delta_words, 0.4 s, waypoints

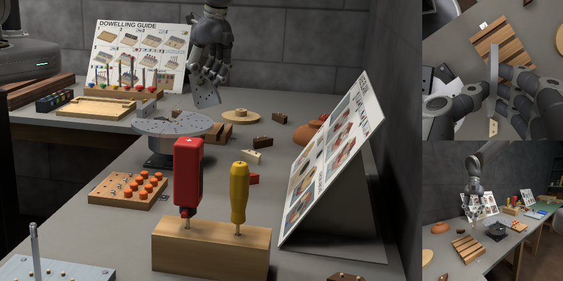R -9 281 1346, -12 97 21, 76 -4 65, 4, tips 0 -14 175, 30 13 178, 0 13 178, -30 13 178. Camera 478, 1 33 95, 100 -3 0

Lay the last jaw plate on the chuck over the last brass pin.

R left 36 up 15 near 14 tipnear 19 ccw 21 tipleft 2 close 4t500524487i500487495m500486494r500488495
